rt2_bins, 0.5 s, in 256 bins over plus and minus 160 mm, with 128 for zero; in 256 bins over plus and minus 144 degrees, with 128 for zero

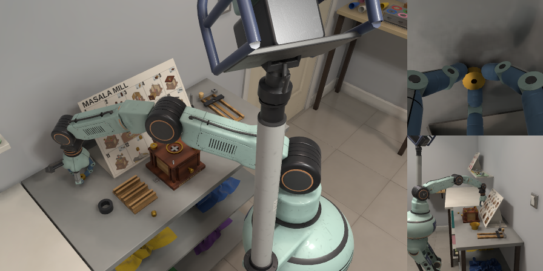R 608 358 17, 12 -4 -99, 81 -57 12, 20, tips 0 -18 146, 15 8 146, -16 9 146. Base. Camera -315 669 1049, 51 -52 -68, -70 -72 2

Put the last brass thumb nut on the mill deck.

0 127 128 152 127 129 136 246 128 129 128 127 128 127 129 128 127 128 128 128
